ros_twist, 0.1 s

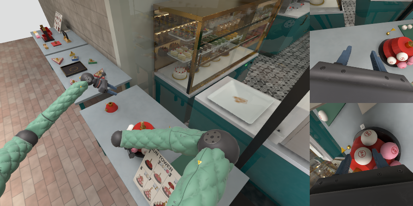R 713 101 149, 57 -21 -79, -64 49 -59, 62. L 917 484 267, 53 -55 -64, -72 -69 0, 56. Base. Camera 313 -254 998, 61 39 -69, 53 -85 -1

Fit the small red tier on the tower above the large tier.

right_twist: {linear: {x: -0.028, y: -0.049, z: 0.092}, angular: {x: 0.16, y: 0.06, z: -0.32}}
right_gripper: {position: 0.062}
left_twist: {linear: {x: 0.005, y: 0.158, z: -0.150}, angular: {x: 0.04, y: 0.01, z: -0.10}}
left_gripper: {position: 0.060}
cmd_vel: {linear: {x: 0.000, y: 0.000}, angular: {z: 0.00}}
